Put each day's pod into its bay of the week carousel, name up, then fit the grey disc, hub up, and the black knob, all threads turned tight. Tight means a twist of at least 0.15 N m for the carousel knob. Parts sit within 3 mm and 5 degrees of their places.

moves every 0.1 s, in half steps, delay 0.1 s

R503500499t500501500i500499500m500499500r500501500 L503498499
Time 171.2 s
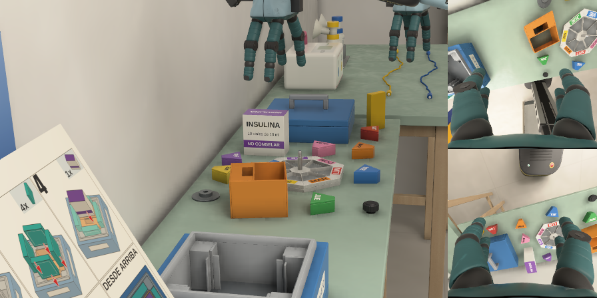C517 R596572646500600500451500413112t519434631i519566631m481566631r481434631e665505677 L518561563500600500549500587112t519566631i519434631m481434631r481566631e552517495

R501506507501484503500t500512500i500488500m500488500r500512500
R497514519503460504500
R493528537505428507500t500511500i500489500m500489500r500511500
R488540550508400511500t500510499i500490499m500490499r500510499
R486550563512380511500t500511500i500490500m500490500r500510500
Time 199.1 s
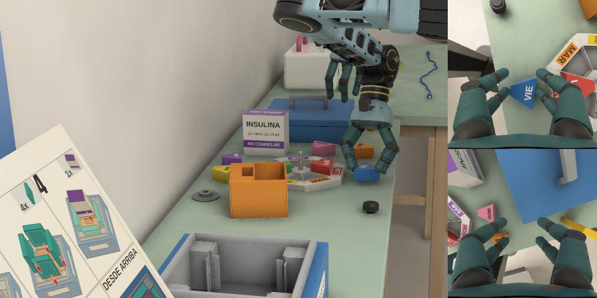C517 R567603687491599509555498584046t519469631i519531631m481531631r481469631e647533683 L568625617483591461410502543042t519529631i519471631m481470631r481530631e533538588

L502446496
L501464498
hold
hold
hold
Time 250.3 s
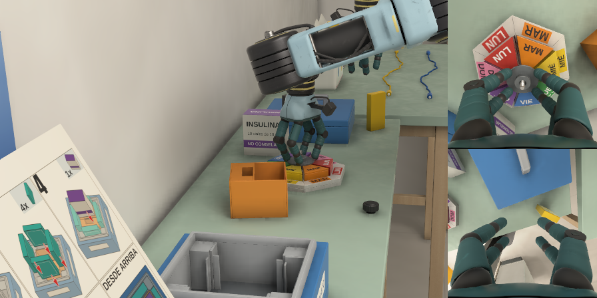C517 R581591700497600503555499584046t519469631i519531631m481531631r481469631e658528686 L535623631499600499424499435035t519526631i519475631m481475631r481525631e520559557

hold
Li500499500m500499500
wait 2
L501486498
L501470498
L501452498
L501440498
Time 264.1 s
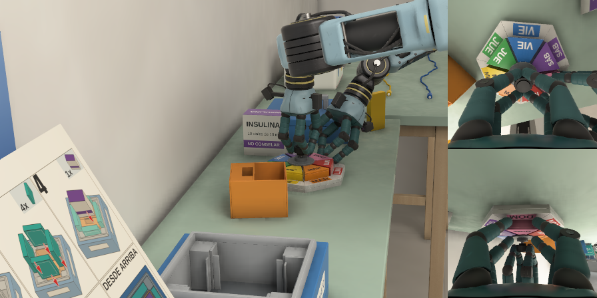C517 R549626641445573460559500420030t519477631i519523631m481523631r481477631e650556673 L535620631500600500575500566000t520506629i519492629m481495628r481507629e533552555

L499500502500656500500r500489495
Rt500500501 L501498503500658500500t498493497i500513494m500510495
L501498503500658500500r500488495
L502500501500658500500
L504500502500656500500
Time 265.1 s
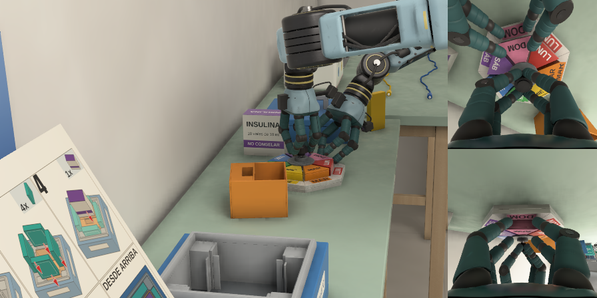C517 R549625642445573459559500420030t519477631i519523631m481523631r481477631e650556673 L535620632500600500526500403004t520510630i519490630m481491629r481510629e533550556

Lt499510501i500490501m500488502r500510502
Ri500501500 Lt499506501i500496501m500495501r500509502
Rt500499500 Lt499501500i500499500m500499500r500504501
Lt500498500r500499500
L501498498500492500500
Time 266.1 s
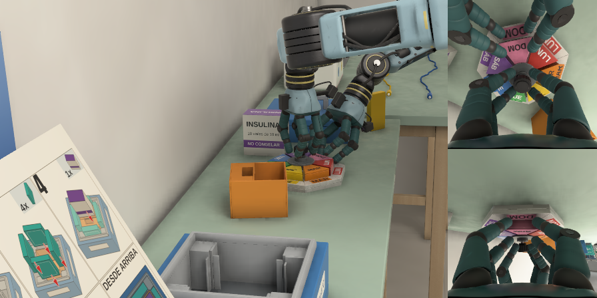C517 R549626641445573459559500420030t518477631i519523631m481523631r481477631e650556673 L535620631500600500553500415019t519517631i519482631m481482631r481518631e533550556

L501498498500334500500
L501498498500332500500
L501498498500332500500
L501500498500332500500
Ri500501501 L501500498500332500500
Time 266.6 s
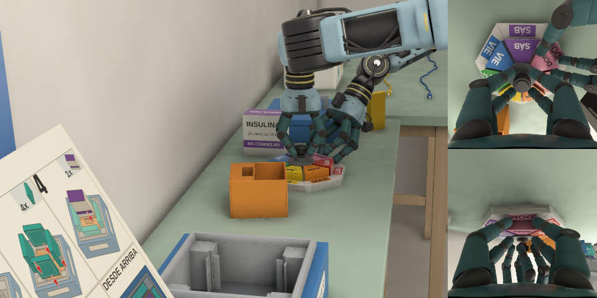C517 R549626641445573459559500420030t518477631i519523631m481523631r481477631e650556673 L535620631500600500600500509019t519517631i519482631m481482631r481518631e533551556

L501500498500332500500
L501498498500330500500
L501498498500330500500
L501500498500332500500
Ri500502501 L501500498500332500500
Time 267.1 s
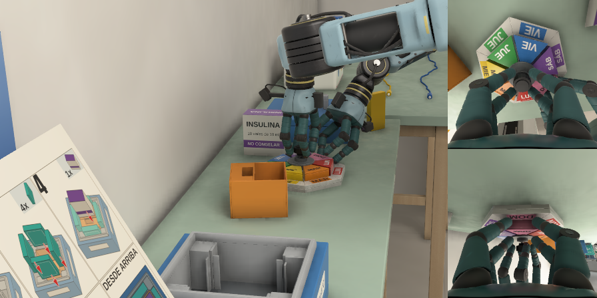C517 R549626641445573459559500420030t518477631i519523631m481523631r481477631e650556673 L535620631500600500535500594019t519517631i519482631m481482631r481518631e533553555

Rt501500501 L501500498500332500500
L501498498500332500500
L500498500500332500500
L500500500500332500500
L501500498498330499500t500499500i500501500m500501500r500498500
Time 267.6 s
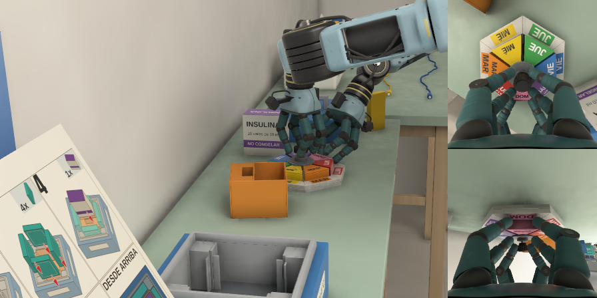C517 R549625642445573460559500420030t519477632i519523631m481523631r481477631e650556673 L535620631500600500431500573019t519517631i519482631m481482631r481518631e534555555

L501500498498330499500t500496499i500507498m500507498r500493498
L501500498500336500500t500495500i500505500m500505500r500495500e504504502
Rt500499500i500501500 L501500498500358500500t500495500i500505500m500505500r500495500
L501498498500390500500t500496501i500503501m500503501r500497501
L499500497500444500500t500498499i500503499m500503499r500497499
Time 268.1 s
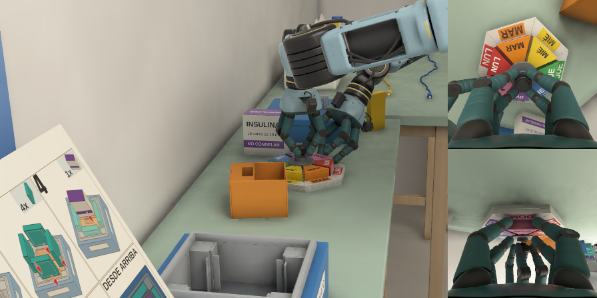C517 R549625642445573460559500420030t519477631i519523631m481523631r481477631e650555673 L535620631500600500405500469009t519512631i519488631m481488631r481512631e534557555

L501500498500498500500t500494497i500510496m500510496r500490496
Rt501498500 L501500498500562500500t500490495i500516492m500516492r500484492
L501500498500612500500t500490495i500516492m500516492r500483491
L501500498500646500500
L501498498500660500500
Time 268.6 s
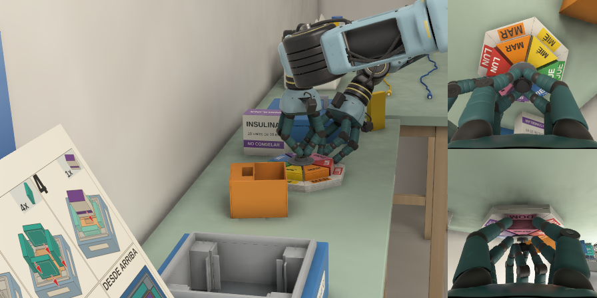C517 R549625641445573459559500420030t519477631i519523631m481523631r481477631e650555673 L535620631500600500400500504000t519508629i519492629m481493629r481508629e534556555

L501498498500666500500
L501498498500668500500r500486493
Rt500499500 L501498498500668500500
L501498498500668500500
L501498498500668500500
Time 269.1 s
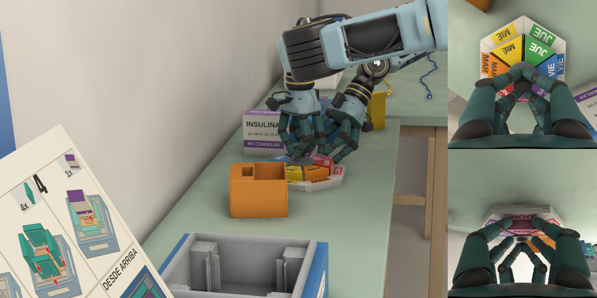C517 R549626641445573459560500420030t519477631i519523631m481523631r481477631e650556673 L535620631500600500449500586000t519507629i519492629m481493629r481508629e534554555

L501498498500668500500
L501498498500668500500
L500498500501668498500
L501498498501668498500
Rt500499501 L501498498501668498500
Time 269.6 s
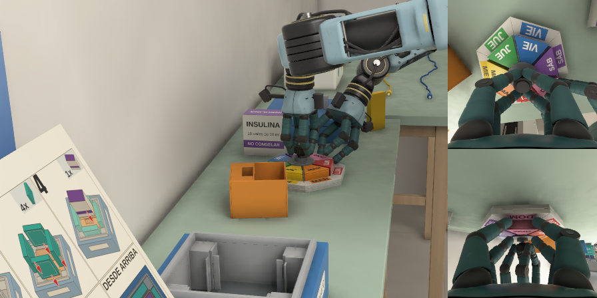C517 R549626641445573459559500420030t519477631i519523631m481523631r481477631e650556673 L535620631500600499563500577000t519507629i519492629m481493629r481508629e534552556

L501498498502668501500
L503498499502668501500
Ri500501501 L503498499502670501500
L503498499500670500500
L503498499500670500500
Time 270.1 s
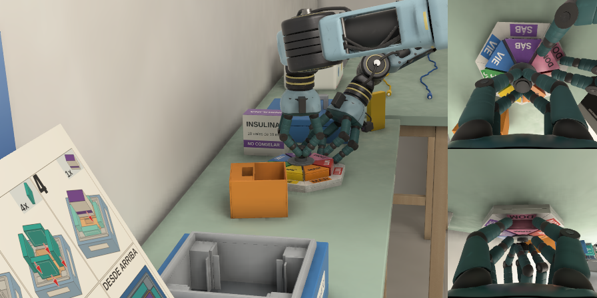C517 R549625642445573460559500420030t518477631i519523631m481523631r481477631e650555673 L535620631500600500597500476000t519507628i519492629m481493629r481508629e533550555

L503498499500668500500
L503498499500668500500t499498499i500508496m500507497r500491496
L501498498500660500500t499505501i500498499m500497500r500501499
L501498498500618500500t499509502i500492501m500490502r500509501
Rt501499500 L501498498500570500500t499509502i500491501m500489502r500509501
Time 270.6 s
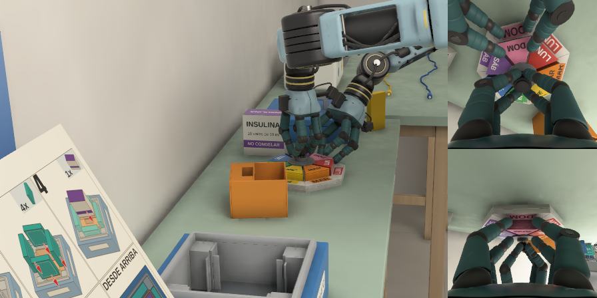C517 R549625642445573459559500420030t518477631i519523631m481523631r481477631e650555673 L535620631500600500527500404006t519511629i519489629m481490629r481511630e533549556

Lt500508502i500491502m500489502r500509502
Lt500504501i500495501r500505501
Lt500501501i500499501m500498501r500501501
Lt500499500m500501500
L501500498500494500500r500499500
L501500498500460500500
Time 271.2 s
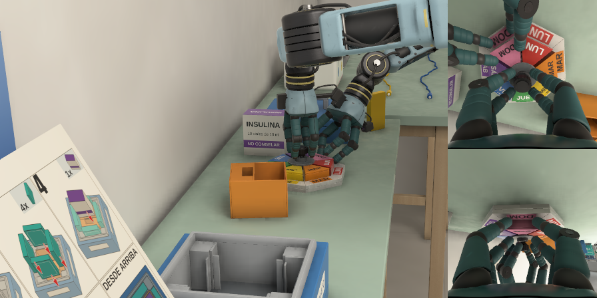C517 R549625641445573459560500420030t519477631i519523631m481523631r481477631e650556673 L535620631500600500514500401020t518518631i519482631m481481631r481518631e533549556

L501500498500418500500
L501500498500378500500
L500500500500352500500
Ri500502500 L500498500500340500500
L500498500500334500500
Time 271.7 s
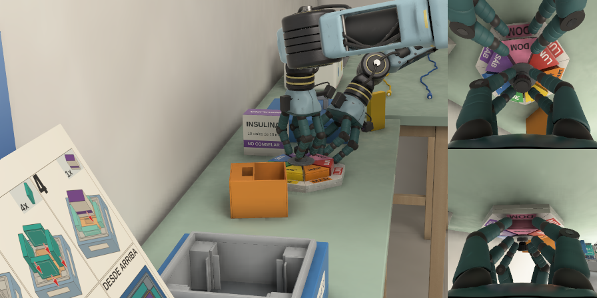C517 R549625641445573459560500420030t519477631i519523631m481523631r481477631e650556673 L535620631500600500561500421019t518518631i519482631m481482631r481517631e533550556

L501498498500332500500
L501500498500332500500
L501500498500332500500
L501498498500332500500
L501498498500332500500
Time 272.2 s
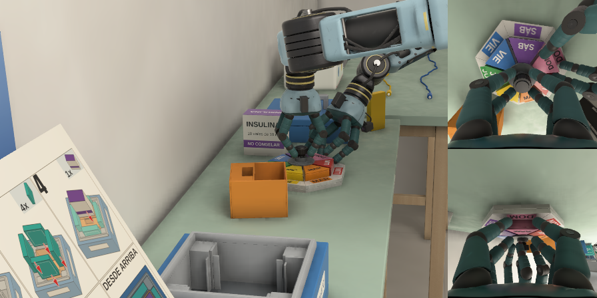C517 R549626641445573460559500420030t519477631i519523631m481523631r481477631e650555673 L535620631500600500595500531019t518518631i519482631m481482631r481517631e534551556

L501498498500332500500
Rt500499501 L501500498500330500500
Ri500501501 L501500498500330500500
Rt500499500 L501500498500330500500
Rt500499500 L501498498500332500500
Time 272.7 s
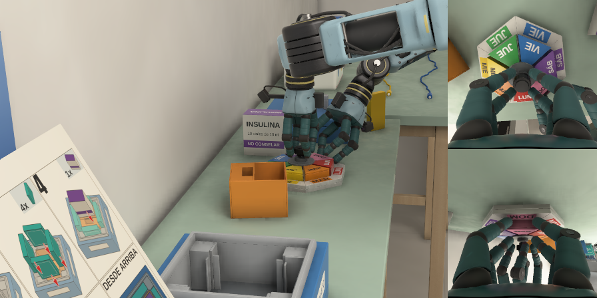C517 R549625642445573460559500420030t519477631i519523631m481523631r481477631e650555673 L535620631500600500525500597019t518518631i519482631m481482631r481517631e534553555

L501498498500332500500
L501500498500332500500
L501500498500332500500
L501500498500332500500t500499500i500502500m500501500r500499500
L501498498500332500500t500496499i500507498m500506498r500493498
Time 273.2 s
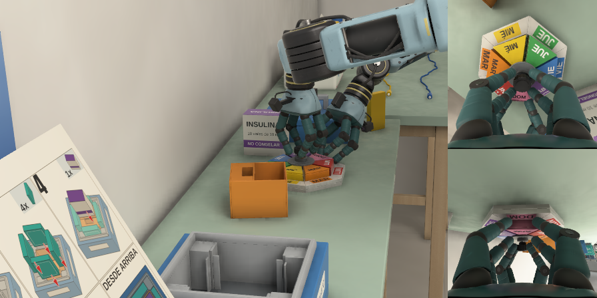C517 R549625642445573459559500420030t518477631i519523631m481523631r481477631e650556673 L535620631500600500423500564019t518518631i519482631m481482631r481517631e534555555

L500498500500336500500t500495500i500505500m500504500r500495500
L501500498498358499500t500495500i500505500m500504500r500495500
L501500498500390500500t500496501i500503501m500503501r500497501
L499500497500444500500t501500500m500504500
L501500498500498500500t500497499i500504499m500503499r500497499
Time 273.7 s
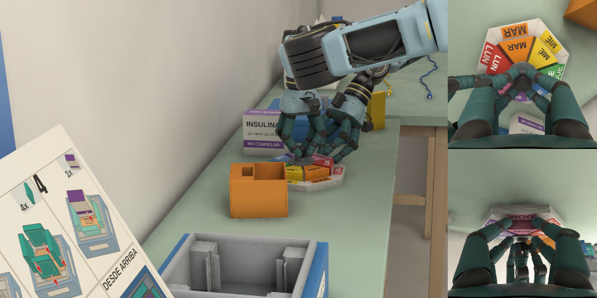C517 R549625642445573459559500420030t518477631i519523631m481523631r481477631e650556673 L535620631500600500407500464007t519512632i519489631m481487631r481511631e535557555

L501500498501560498500t500493496i500510495m500509496r500490495
L501502498500610500500t500490496i500514494m500513495r500486494
L501500498500644500500m500512495
L501500498500660500500t500492497i500514494m500512495r500486494
L500500500500666500500t499491497i500515493m500513494r500485493
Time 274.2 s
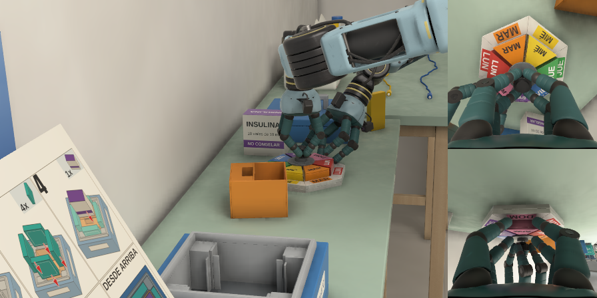C517 R549625642445573459559500420030t518477631i519523631m481523631r481477631e650556673 L535620631500600500400500503000t519508629i519492630m481492629r481509630e534557555

Rt501500500 L500500500500668500500t499491496i500516492m500514493r500484492
L500500500500670500500i500515493m500512494r500485493
L501500498502668501500t499494497i500512494m500510495r500488494
L501500498502668501500t499496498i500510495m500508496r500490495
Rt500501500 L501500498502668501500t499497499i500509496m500506497r500491496
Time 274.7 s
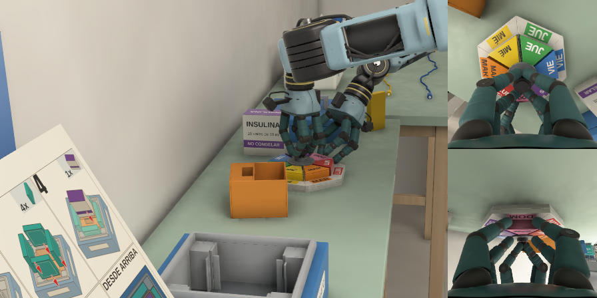C517 R549625641445573459559500420030t519477631i519523631m481523631r481477631e650556673 L535621631500600500469500595000t519507629i519492630m481492629r481508630e534554555

L501500498500668500500r500492496
L501500498500668500500t500495498m500508497r500491496
L501500498500668500500i500510496
L501500498500670500500
L501500498500670500500
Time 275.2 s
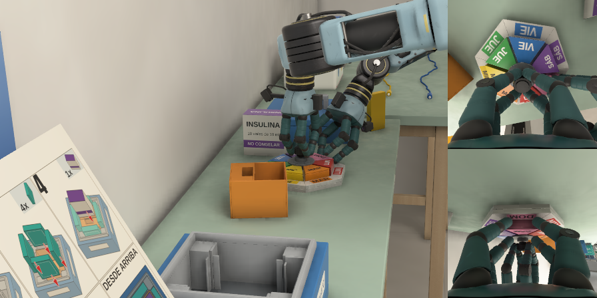C517 R549625642445573459559500420030t519477631i519523631m481523631r481477631e650556673 L535621631500600500572500570000t519507630i519492630m481492630r481508630e533552555

L500500500500668500500t499496498i500509496m500506497
L501500498500668500500t499497499r500492497
L501500498500668500500i500508497m500505498r500493497
Ri500501500 L501500498500668500500r500492497
L501500498500668500500i500508496m500506497
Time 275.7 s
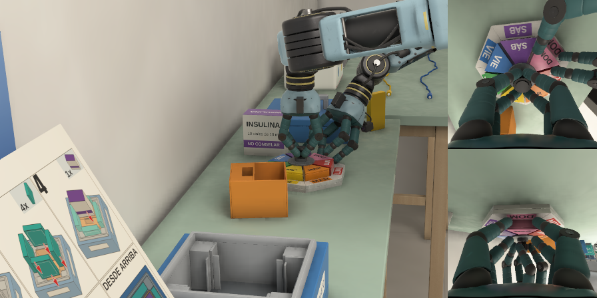C517 R549625642445573459559500420030t519477631i519523631m481523631r481477631e650556673 L535621631500600500597500477000t519508630i519492630m481492630r481509630e533551556

L501500498500668500500t500500499i500504498m500503499r500496498
Rt500500501i500501500 L501500498500660500500t500505501i500497500m500496501r500503500
L500500500500620500500t500509501i500492500m500492501r500508500
Lt499509501i500491500m500491501r500509500
Rt500499500 Lt499507501i500492501m500492501r500508501
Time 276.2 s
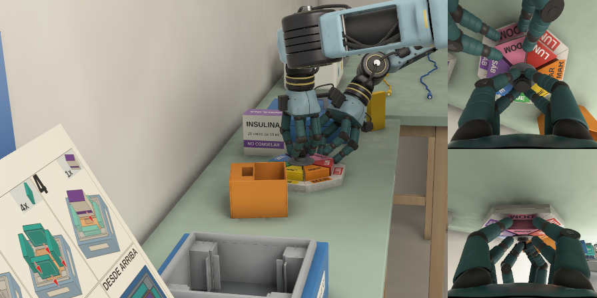C517 R549625642445573460559500419030t518478631i519524631m481523631r481477631e650555673 L535621631500600500527500404007t519512630i519489631m481489630r481512630e533550556

L501500498500510500500t500503501i500496501m500496501r500504501
Li500499500m500499500r500501500
Lt500499500
L501498498500494500500r500499500
Ri500500501 L501498498500462500500
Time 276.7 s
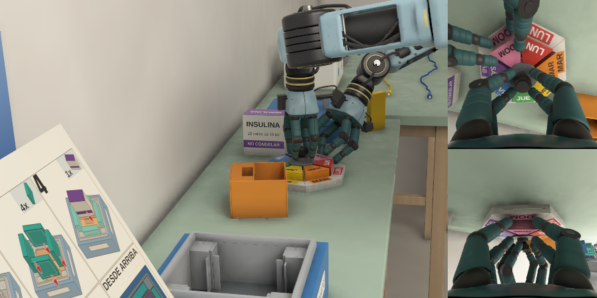C517 R549626642445573460559500419030t518477631i519523631m481523631r481477631e650556673 L535621631500600500514500401019t519518631i519482631m481482631r481518631e533549556

L501498498500424500500
L501500498500386500500
L501500498500362500500
Rt501499500 L501500498500350500500
L501498498500344500500
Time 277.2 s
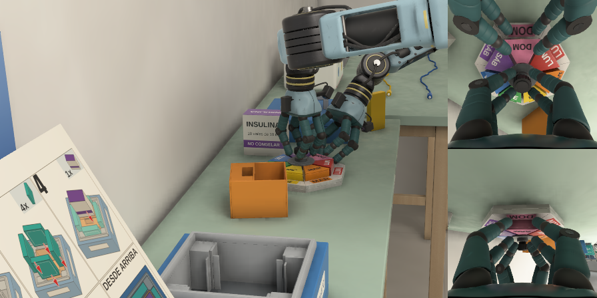C517 R549626641445573459559500420030t518477631i519523631m481523631r481477631e650556673 L535621631500600500574500433019t518517631i519482631m481482631r481517631e533550556

L501498498500344500500
L501500498500342500500
L500500500500342500500
L500500500500342500500
L501500498500342500500
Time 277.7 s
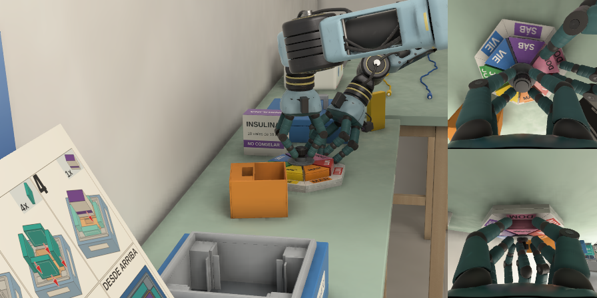C517 R549625641445573459560500420030t519477631i519523631m481523631r481477631e650556673 L535621631500600500595500530019t518517631i519482631m481482631r481517631e534552556

L501498498500342500500
L501498498500342500500
Rt501500500 L501498498500344500500
Ri500501501 L501500498500344500500
L501500498500342500500
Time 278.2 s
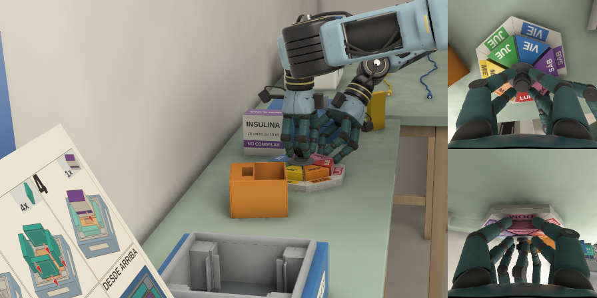C517 R549625641445573459560500420030t519477631i519523631m481523631r481477631e650556673 L535621631501600500532500595019t518517631i519482631m481482631r481517631e534553555

Ri500501500 L501500498500342500500
Rt500501500 L501500498500342500500
Rt499500500 L501500498500342500500
Ri500501500 L500498500498342499500
L501498498498342499500
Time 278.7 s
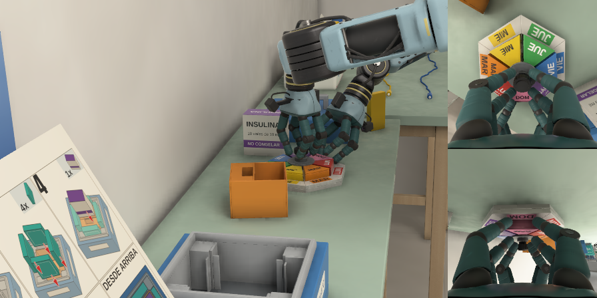C517 R549626641445573459559500420030t518477631i519523631m481523631r481477631e650556673 L535621631500600501433500575019t518517631i519482631m481482631r481517631e534555555

L500498500498342499500
Rt501500500 L501500498500342500500
L501500498500342500500t500499500
L501500498500344500500t500495498i500505498m500506498r500494498e504506502
L501500498500348500500t500495500i500504500m500504500r500495500
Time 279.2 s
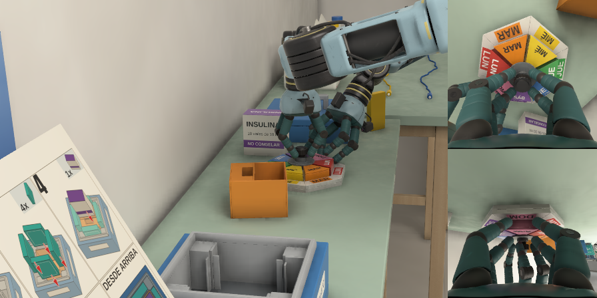C517 R549626641445573459559500420030t518477631i519523631m481523631r481477631e650556673 L535621631500600500402500479018t518517631i519482631m481482631r481517631e535557555

L501500498500368500500t500495500m500504500
Ri500501501 L501498498500396500500t500497501i500502501m500503501r500497501
L501498498500448500500t500499500i500503500m500504500r500497500
L501500498500500500500i500502500m500501500r500499500
L501500498500560500500t500494498i500507498m500507498r500492497
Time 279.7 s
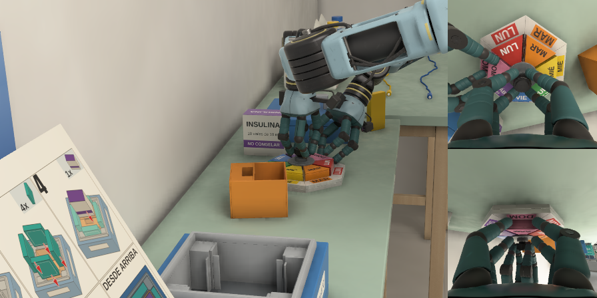C517 R549626641445573459560500420030t519477631i519523631m481523631r481477631e649556673 L535620631500600500440500420009t518512631i519487631m481488631r481511631e535558554

L501500498500608500500t500490496i500512495m500512495r500487494
L501500498500642500500t500490496i500513494m500513494r500486493
L500500500500656500500t500491496i500513494m500513493r500486493
Rt500499501 L501500498500662500500t500492496i500514493m500514493r500485493
L501500498500664500500t500491496i500514493m500514493r500484492
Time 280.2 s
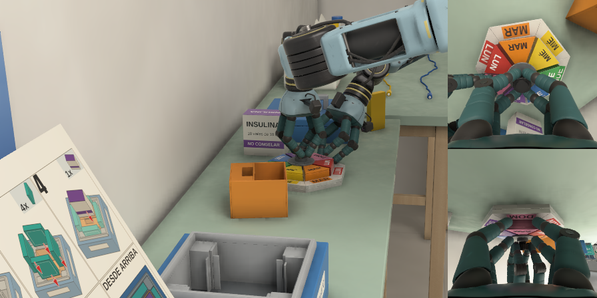C517 R549626641445573459560500420030t519477631i519523631m481523631r481477631e650555673 L535621631500600500400500493000t519507629i519491629m481492629r481508630e534556555

L501498498500664500500
L501498498500664500500
L501498498502664501500
L501498498502664501500
L501498498502664501500t499493497i500513494m500512494r500486493
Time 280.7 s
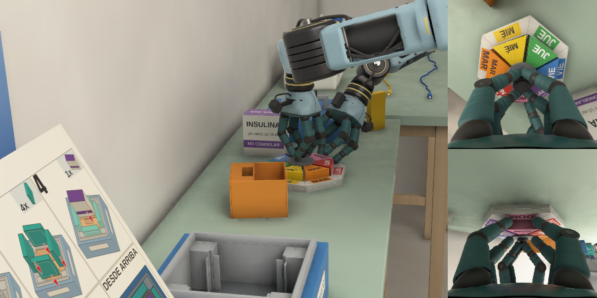C517 R549625641445573459559500419029t518477631i519523631m481523631r481477631e650555673 L535621631500600500448500585000t520506629i519491629m481493629r481508630e534554555

L501498498500664500500
L501498498500664500500
L501498498500664500500t499494497i500512495m500511495r500487494
L501498498502664501500
L501498498502656501500
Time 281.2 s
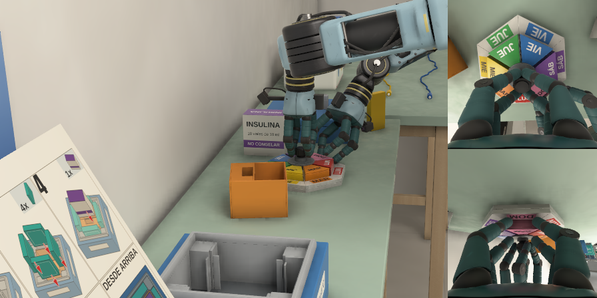C517 R549625641445573460559500419029t518477631i519523631m481523631r481477631e650555673 L535621631500600500551500586000t519506629i519491630m481492629r481508630e534552556

Rt501498500 L501498498500616500500t499495497i500511495m500510495r500488494
L501498498500568500500
Li500510495
Lt499495498r500489495
Lt499496498i500509496m500508496r500490495
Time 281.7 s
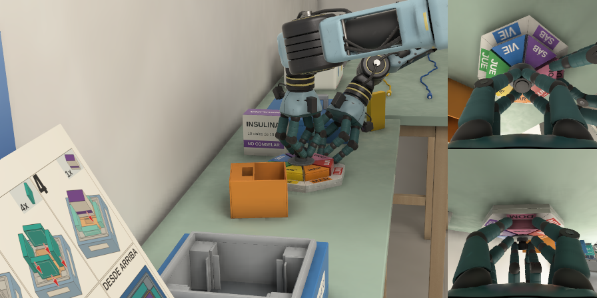C517 R549625641445573459559500420030t519477631i519523631m481523631r481477631e650555673 L535621631500600500587500550000t519506629i519491629m481492629r481508630e534552556

hold
L501498498500504500500
Ri500502500 L501498498500526500500
L501498498500554500500
L501498498500580500500
